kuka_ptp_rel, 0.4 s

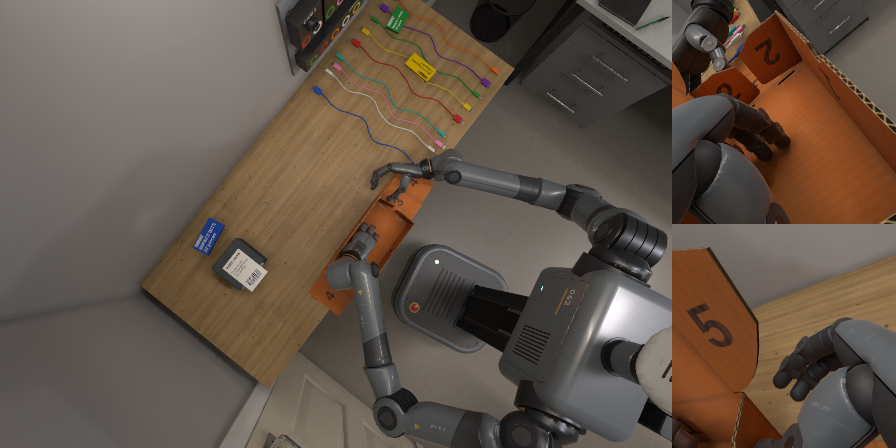R joints -7 28 -11 101 78 -30 17, 541 -173 870, 19 88 -43, 98 -21 1, 44, tips 17 17 123, 26 78 124, 6 78 124, -15 78 121. L joints 41 33 -58 88 81 -58 -55, 518 6 838, 4 -2 -100, 14 99 -1, 84, tips 17 4 123, 28 -96 125, 6 -97 124, -17 -97 121. Torso joints 739. Base. Camera 583 71 2068, 3 -7 -100, -89 -46 0

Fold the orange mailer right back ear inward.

R: PTP_REL {A1 2.39, A2 -4.08, A3 0.11, A4 -4.37, A5 10.30, A6 -1.51, A7 -9.55}
R: GRIP(47.9)
R: SET_thumb({thumb_x 0.1, thumb_y -1.9, thumb_z 0.8})
L: PTP_REL {A1 0.00, A2 -0.01, A3 -0.03, A4 0.04, A5 -0.06, A6 0.01, A7 0.08}
L: GRIP(83.1)
